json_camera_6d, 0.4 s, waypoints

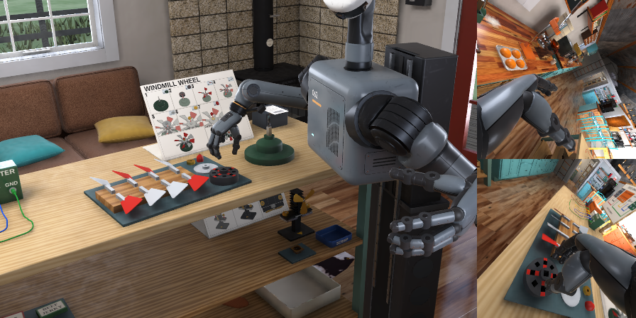R -41 -22 1811, 4 93 38, -89 20 -41, 44, tips 17 16 124, 26 77 125, 6 77 124, -13 41 67. L 235 63 791, -97 -5 22, 19 -67 72, 96, tips 17 13 122, 29 -106 124, 6 -107 125, -18 -107 121. Base. Camera 772, -3 -93 -38
{"right": {"position": [-0.041, -0.022, 1.811], "rotation": [0.453, 0.319, -0.832, -0.891, 0.201, -0.408], "gripper": 0.044, "thumb": [0.017, 0.016, 0.124], "index": [0.026, 0.077, 0.125], "middle": [0.006, 0.077, 0.124], "ring": [-0.013, 0.041, 0.067]}, "left": {"position": [0.235, 0.063, 0.791], "rotation": [-0.112, -0.743, -0.660, 0.195, -0.667, 0.719], "gripper": 0.096, "thumb": [0.017, 0.013, 0.122], "index": [0.029, -0.106, 0.124], "middle": [0.006, -0.107, 0.125], "ring": [-0.018, -0.107, 0.121]}, "base": [0.000, 0.000, 0.000]}

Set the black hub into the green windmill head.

{"right": {"position": [-0.046, -0.003, 1.819], "rotation": [0.449, 0.320, -0.834, -0.893, 0.200, -0.404], "gripper": 0.044, "thumb": [0.017, 0.016, 0.124], "index": [0.026, 0.077, 0.125], "middle": [0.006, 0.077, 0.124], "ring": [-0.013, 0.041, 0.067]}, "left": {"position": [0.235, 0.063, 0.791], "rotation": [-0.112, -0.743, -0.660, 0.195, -0.667, 0.719], "gripper": 0.096, "thumb": [0.017, 0.013, 0.122], "index": [0.029, -0.106, 0.124], "middle": [0.006, -0.107, 0.125], "ring": [-0.018, -0.107, 0.121]}, "base": [0.000, 0.000, 0.000]}
